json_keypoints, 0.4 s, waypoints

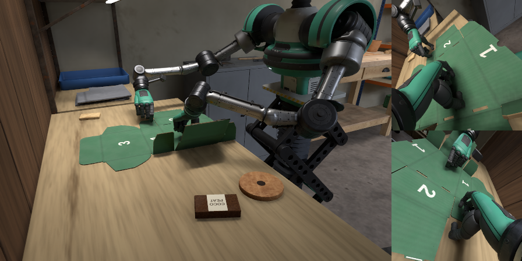R 576 -186 840, -1 14 -99, 4 99 14, 28, tips 16 17 107, 16 77 108, 6 44 74, -10 40 66, -21 39 60. L 472 32 839, 0 0 -100, -12 99 0, 27, tips 16 -18 106, 16 -76 107, 6 -43 74, -10 -40 66, -21 -39 60. Base. Camera 740 833 1241, -31 -86 -40, -94 34 -1
{"right": {"points": [576.7, -202.3, 958.7, 575.0, -209.6, 836.6, 577.0, -162.4, 843.0], "thumb": [15.8, 17.3, 106.5], "index": [16.2, 76.5, 107.9], "middle": [6.2, 43.6, 74.4], "ring": [-9.6, 40.3, 66.2], "little": [-21.3, 39.1, 59.8]}, "left": {"points": [472.5, 32.3, 958.6, 469.3, 55.1, 838.5, 474.8, 8.8, 838.6], "thumb": [16.1, -17.9, 106.4], "index": [16.5, -75.8, 106.9], "middle": [6.2, -43.2, 74.5], "ring": [-9.9, -40.4, 66.0], "little": [-21.4, -39.3, 59.8]}, "base": [0.0, 0.0, 0.000]}

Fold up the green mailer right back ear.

{"right": {"points": [575.7, -199.9, 950.7, 573.6, -207.5, 828.6, 575.6, -160.1, 835.0], "thumb": [16.4, 17.2, 107.3], "index": [15.8, 77.2, 108.4], "middle": [6.2, 43.7, 74.5], "ring": [-9.7, 40.4, 65.5], "little": [-20.8, 39.3, 59.2]}, "left": {"points": [473.1, 32.1, 952.3, 469.7, 55.6, 832.3, 475.4, 8.4, 832.3], "thumb": [16.1, -17.9, 106.6], "index": [15.9, -76.2, 107.3], "middle": [6.2, -43.5, 74.3], "little": [-20.7, -39.3, 59.2]}}
